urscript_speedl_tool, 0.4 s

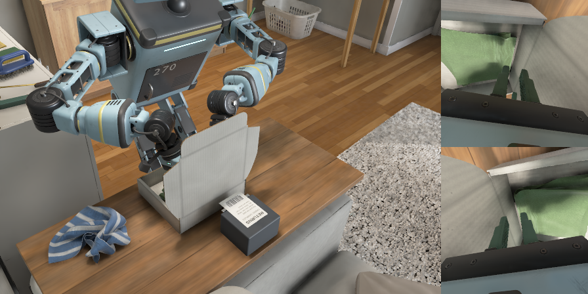R -61 773 791, 38 90 -19, -60 40 69, 23. L 12 770 857, -5 84 -53, 58 -41 -70, 20. Base. Camera 866, 2 62 79, 100 -3 0

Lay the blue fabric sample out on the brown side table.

speedl(in_tool([0.036, 0.043, -0.133, -0.26, 0.06, 0.42]), a=5) # right
rq_move(115) # right
speedl(in_tool([0.046, -0.017, -0.113, 0.14, -0.07, -0.08]), a=5) # left
rq_move(177) # left
set_base([0.000, 0.000, 0.000])
